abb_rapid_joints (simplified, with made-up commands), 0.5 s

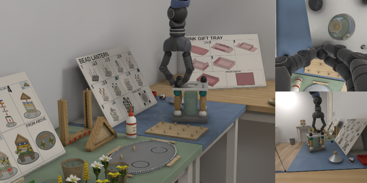R joints -22 124 5 117 -57 19 -30, 591 -571 168, 0 0 -100, -95 32 0, 14, tips 0 -20 176, 15 15 177, -15 17 178. Torso joints 642. Base. Camera 729 1198 538, 1 -97 -23, -100 -1 -2
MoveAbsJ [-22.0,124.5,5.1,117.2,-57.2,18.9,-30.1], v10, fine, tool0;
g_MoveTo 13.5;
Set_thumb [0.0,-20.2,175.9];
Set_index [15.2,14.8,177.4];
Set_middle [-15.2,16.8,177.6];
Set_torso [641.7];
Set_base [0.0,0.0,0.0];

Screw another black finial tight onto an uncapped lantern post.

MoveAbsJ [-22.9,120.5,9.5,117.0,-62.8,17.5,25.3], v40, fine, tool0;
g_MoveTo 0.1;
Set_thumb [0.0,-7.7,171.0];
Set_index [15.2,6.0,174.2];
Set_middle [-15.2,6.2,173.7];
